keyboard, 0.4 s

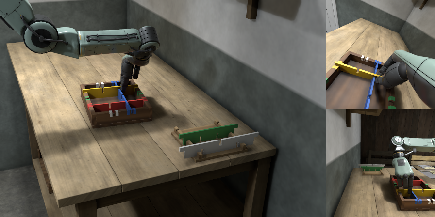R -134 601 1428, -24 97 -3, -15 -1 99, 0, tips 20 47 149, 22 66 151, 8 54 76, -14 52 68. Base. Camera 662, 1 44 90, 100 -3 0

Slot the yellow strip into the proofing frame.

> f9
